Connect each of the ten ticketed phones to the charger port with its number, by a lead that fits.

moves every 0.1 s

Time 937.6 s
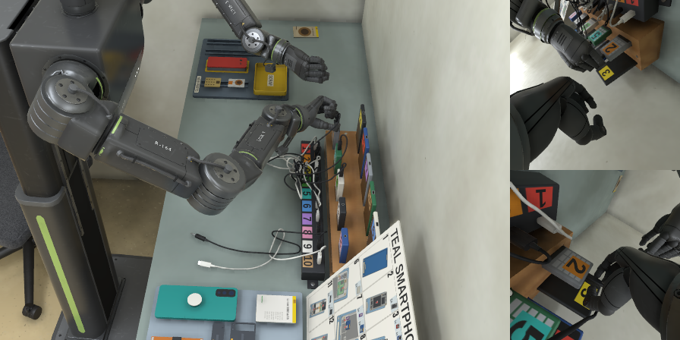C544 R556742540596529494504505600008t514525591i515554592m505537560r492535552l481534547e483707454 L550726572598514513487500599006t514474590i515447592m505463562r491466555l482468550e458679634

Rt500499500i500501500m500499502l500500501
R498499499
R493496500i500499500r500499502l501499503
R487493500r500499502e502496495
R478489500l501500501
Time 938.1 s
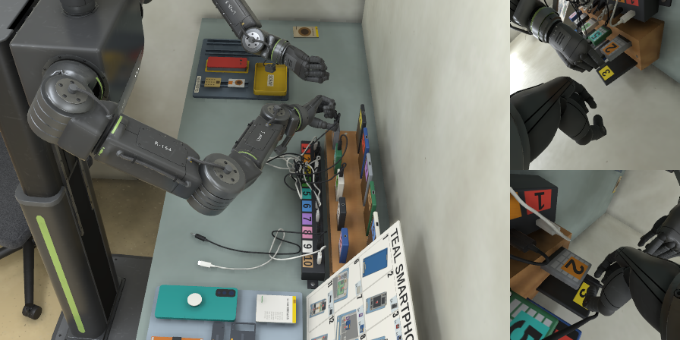C544 R554741541596529494504505600009t514524590i515555592m506536562r492534555l482533550e483707453 L550726572598514513487500599006t514474590i515447592m505463562r491466555l482468550e458679634

R473487500
R478489500
hold
Rl500500501
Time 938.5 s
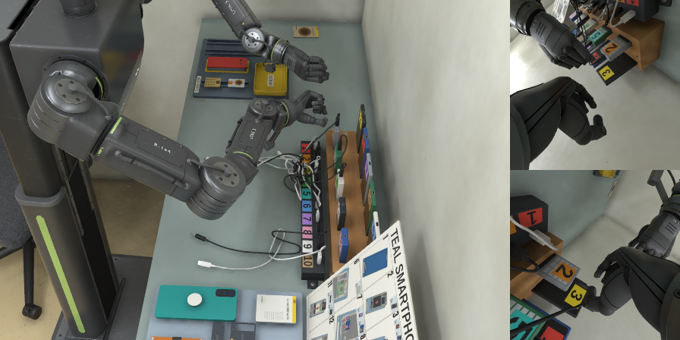C544 R547738541596529494504505600009t514524591i515554591m506536562r492534555l482533549e483707450 L549726572598514513487500599006t514474590i515447592m505463562r491466555l482468550e458679634

hold
hold
hold
R491497501501502503500
R483495502502504506500
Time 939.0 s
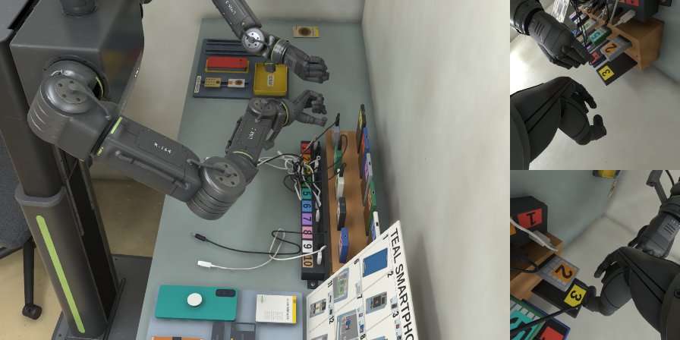C544 R547738541595529494505504600009t514524590i515554591m506536562r492534555l482533550e483707450 L550726572598514513487500599006t514474590i515447592m505463562r491466555l482468550e458679634

R472493503503506511500
R465492504504509515500
R461493505505511518500e500501508
R462495505506513519500
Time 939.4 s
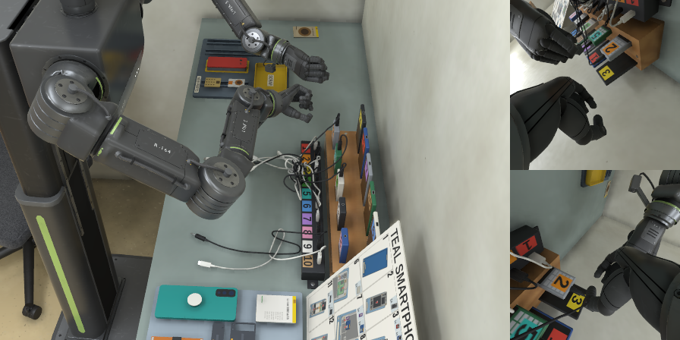C544 R537736542589543487513502599009t514524590i515554591m506536562r492534555l482533550e483707451 L550726572598514513487500599006t514474590i515447592m505463562r491466555l482468550e458679634

R466499504507514519500
R470503504508515519500
R475506503508516519500
R480509502508516518500i500501500
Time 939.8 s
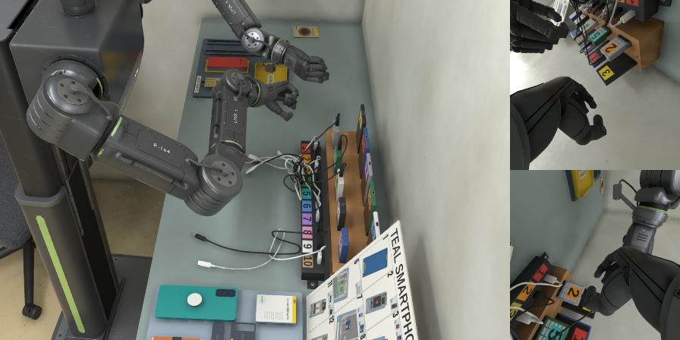C544 R526737543575563478529498596009t514524590i515554591m506536562r492534555l482533550e481710456 L550726572598514513487500599006t514474590i515447592m505463562r491466555l482468550e458679634

R483512502508517518500
R486514502509517517500
R488516501509517517500
R490517501509517516500e495506512
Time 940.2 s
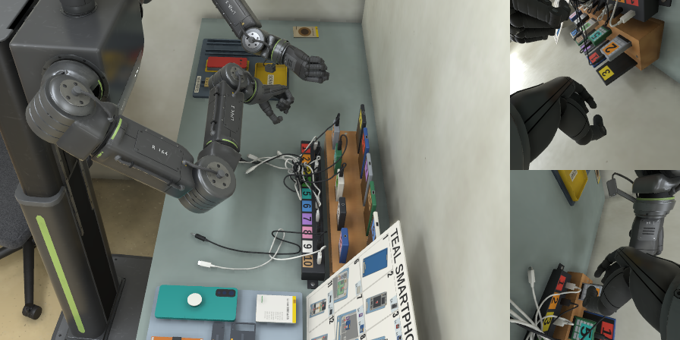C544 R521742544556578473547497588009t514524590i515555592m506536562r492534555l482533550e477715461 L550726572598514513487500599006t514474590i515447592m505463562r491466555l482468550e458679634

R491519500509517516500e502498509
R494522499509517516500e507491505
R497525498510517515500e508490502
R500528497511517514500e507491501
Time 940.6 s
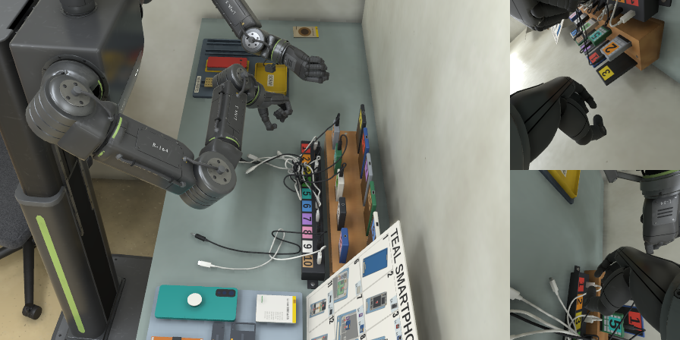C544 R518750544535590473564499577009t514524591i515555592m506536562r492534555l482533550e478714463 L550726572598514513487500599006t514474590i515447592m505463562r491466555l482468550e458679634

R503531496511516513500e504495499
R505530495510515511500e500500499
R505521496507510507500
R502511497
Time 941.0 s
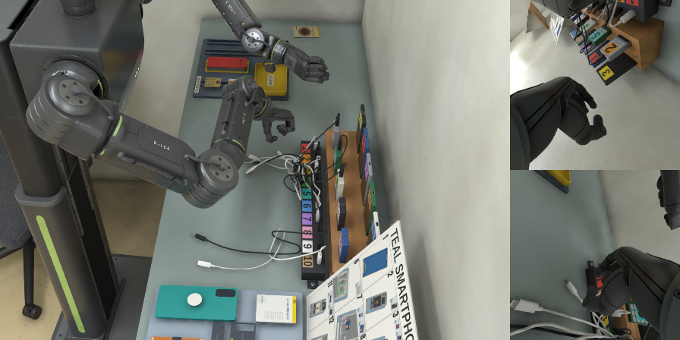C544 R519760543518596478576500565009t514524590i515555592m506536562r492534555l482533550e479713463 L550726572598514513487500599006t514474590i515447592m505463562r491466555l482468550e458679634

R500503499502502501500
R499500499
hold
hold
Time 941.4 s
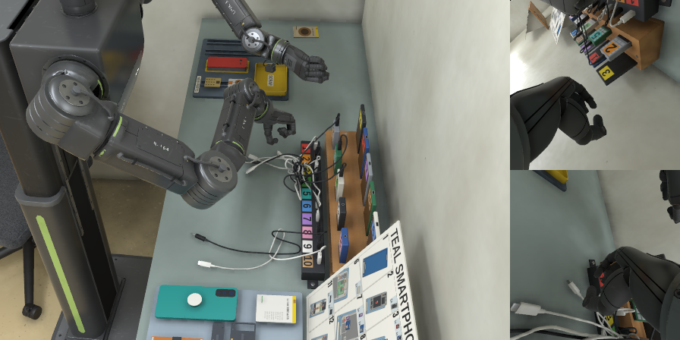C544 R520761543517596480577500564009t514524590i515555592m506536562r492534555l482533550e479714463 L550726572598514513487500599006t514474590i515447592m505463562r491466555l482468550e458679634

R499504498500502500500t500502499i500498499
R500510497500506500500t501505498i501495498m500500499r500500498l500500498
R500516496499509499500t500501500i500499500m500500501r499500500l500499500
R501519495499511499500t500504499i500497499m500500499r500500499l500500499
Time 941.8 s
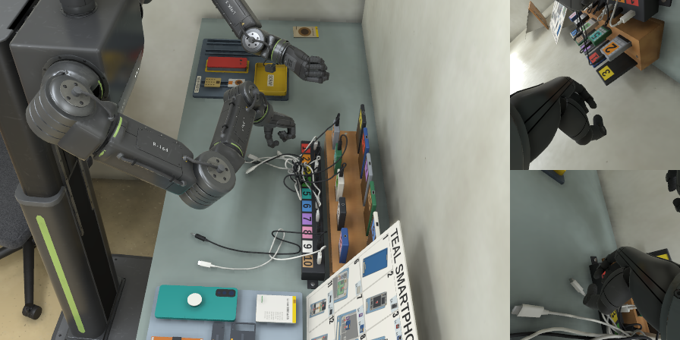C544 R520764542516596478581500558005t515527590i515553591m506536562r492533555l482533550e478715464 L550726572598514513487500599006t514474590i515447592m505463562r491466555l482468550e458679634

R500521495499510499500t500499501i500500501m500500501r500500501l500500501
R500521496500508499500t500501500i500498500
R499518497t500505498i501494498m500500498r500501499l500500499
R499514498t500501500i500499500m499500500r500500501l501500500
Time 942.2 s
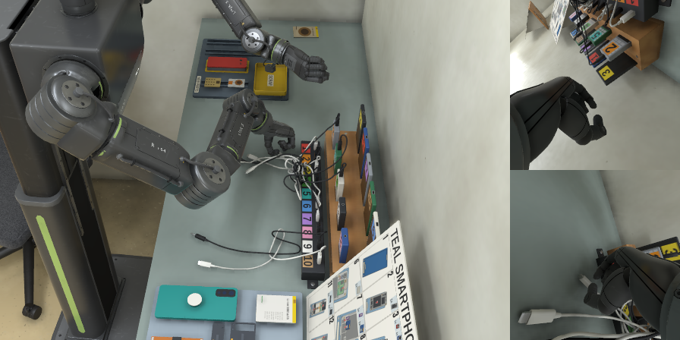C544 R520771541514596476586500551000t515530589i515549590m506536561r492534555l482533550e475718466 L550726572598514513487500599006t514474590i515447592m505463562r491466555l482468550e458679634

R499511498500501500500t500498501i500502501m500500501
R499508499r500500501l500500501
R499505499t500498501
hold
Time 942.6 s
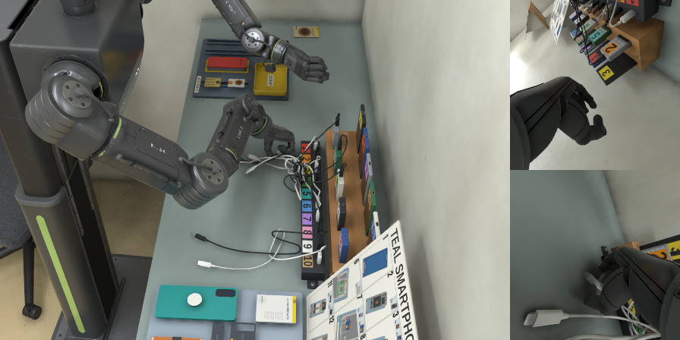C544 R520774541514596476586500551005t515527590i515552591m506536563r492534556l482533550e474719467 L550726572598514513487500599006t514474590i515447592m505463562r491466555l482468550e458679634

hold
Rt500503500i500498500
Rt500506500i500495500
hold
Ri501495500
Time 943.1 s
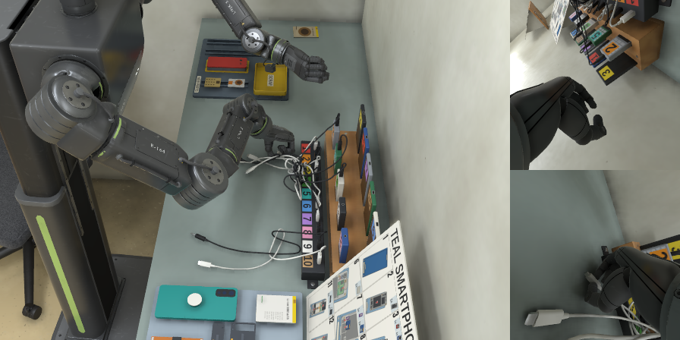C544 R520774541514596476586500551000t515531591i515549592m506536563r492534556l482533550e474719467 L550726572598514513487500599006t514474590i515447592m505463562r491466555l482468550e458679634

Rt500500499i500498499
Rt500505496i501494496m500500498r500500498l500500498
Rt501510493i502490493m500500497
Rt502512493i503489493r500500497l501500498
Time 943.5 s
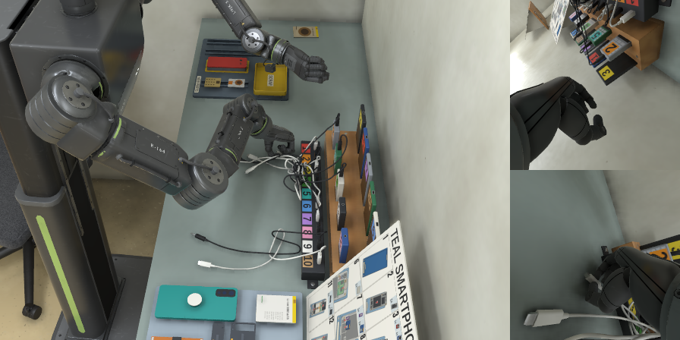C544 R520774541514596476586500551000t514532590i515548591m506536562r492534555l482533549e474719467 L550726572598514513487500599006t514474590i515447592m505463562r491466555l482468550e458679634

Ri502488493m500500497l501501498
Rm500500497r500500498
Rt502512493r500500498l500500498
Ri501488493m500500497r500500498l500500498
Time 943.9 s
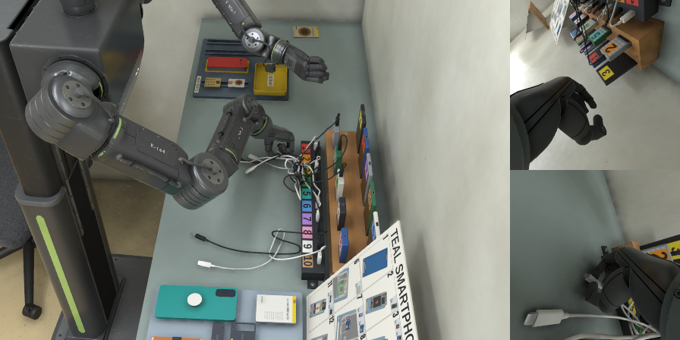C544 R520774541514596476586500551000t515532590i517547591m506536558r492534552l482534547e474719467 L550726572598514513487500599006t514474590i515447592m505463562r491466555l482468550e458679634

hold
Rm500500497r500500498l500500498
hold
R498498500t503513492i502487491m500500498r500500498l500500498
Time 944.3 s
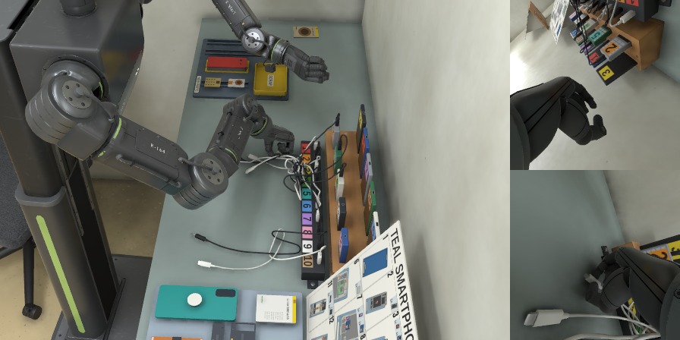C544 R520774541514596476586500551000t514532590i517547592m506536555r492534550l482534545e474719467 L550726572598514513487500599006t514474590i515447592m505463562r491466555l482468550e458679634

R497497501501499501500m500501498r500501498
R496495503502497502500t503515492i502486491l500501499
R494494504504496502500
R492492505505495503500r499501499
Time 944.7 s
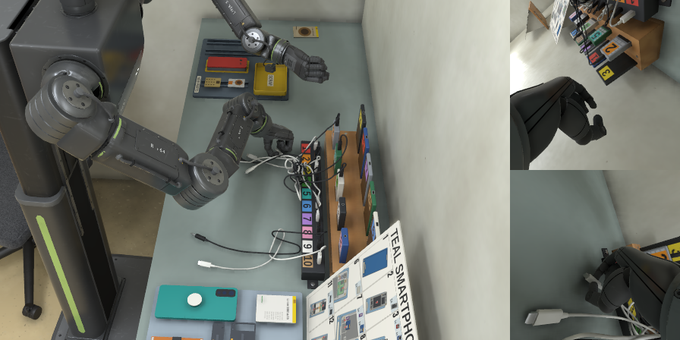C544 R519773542513597478585500553000t514532590i516547592m506537553r492535548l482534543e474719466 L550726572598514513487500599006t514474590i515447592m505463562r491466555l482468550e458679634

R489490507507493504500
R487489509507492505500
R486489509507493504500
R482491510506493504500e501499495
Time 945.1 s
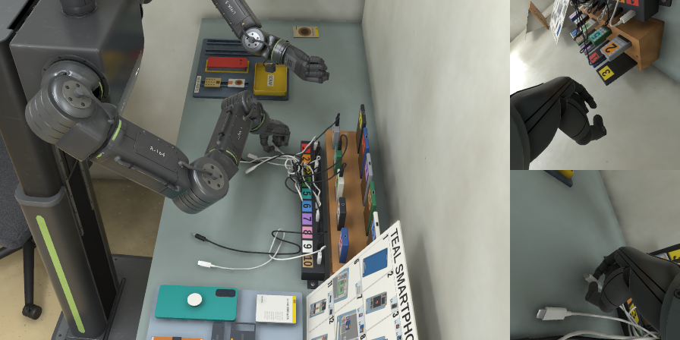C544 R516770545510599486580500559000t515532590i516547592m506537553r491535547l482535543e474719463 L550726572598514513487500599006t514474590i515447592m505463562r491466555l482468550e458679634

R474492512506493504500e500500497
R466493515505492504500
R457494518505491505500
R455495519505491505500
